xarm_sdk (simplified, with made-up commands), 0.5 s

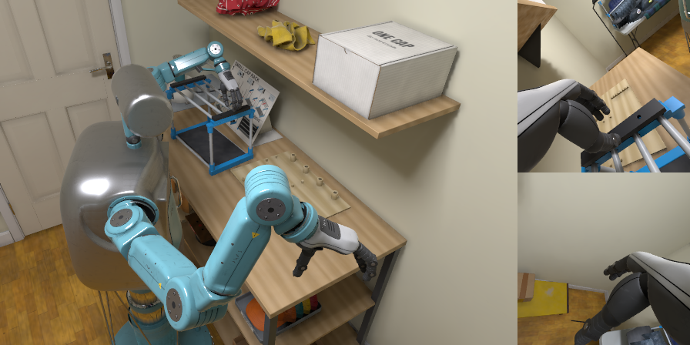R 439 -515 554, 9 -1 -100, 98 -17 9, 96, tips 15 -12 123, 21 106 124, 4 106 125. L 364 517 315, 4 -9 -100, -52 85 -10, 36, tips 15 -21 125, 21 -73 125, 4 -73 125. Base. Camera 223 -934 1122, 14 77 -62, 99 -15 4
right.set_servo_cartesian([439.0, -514.6, 553.7, 175.0, -0.2, 80.3])
right.set_gripper_position(850)
right.move_thumb(15.0, -12.0, 123.1)
right.move_index(21.2, 105.6, 124.3)
right.move_middle(4.0, 106.3, 125.3)
left.set_servo_cartesian([363.9, 516.9, 314.8, -174.3, -0.6, -148.3])
left.set_gripper_position(323)
left.move_thumb(14.9, -21.2, 124.7)
left.move_index(21.5, -72.8, 125.2)
left.move_middle(4.3, -72.5, 125.2)
base.move(0.0, 0.0, 0.0)

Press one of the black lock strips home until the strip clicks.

right.set_servo_cartesian([438.8, -514.4, 553.7, 175.0, -0.2, 80.3])
left.set_servo_cartesian([361.1, 512.7, 320.5, -173.2, -1.2, -147.8])
left.set_gripper_position(328)
left.move_thumb(19.9, -23.2, 124.7)
left.move_index(21.5, -76.8, 126.2)
left.move_middle(4.4, -72.7, 125.1)
